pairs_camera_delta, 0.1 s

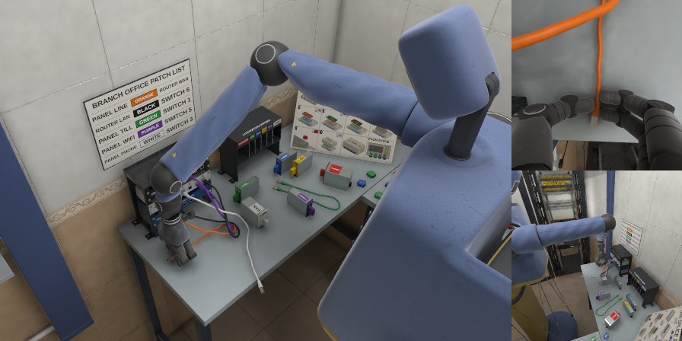R -257 282 1478, -1 74 67, 68 49 -54, 7, tips 0 -15 157, 15 14 159, -15 15 159. Base. Camera 1205, 1 -74 -67

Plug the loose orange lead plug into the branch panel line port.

position x=+0 y=+0 z=+0 grip=-1 thumb thumb_x=+0 thumb_y=+0 thumb_z=+1 index index_x=+0 index_y=+0 index_z=+0 middle middle_x=+0 middle_y=-2 middle_z=+0 | base forward=+0 left=+0 turn_left=+0.0
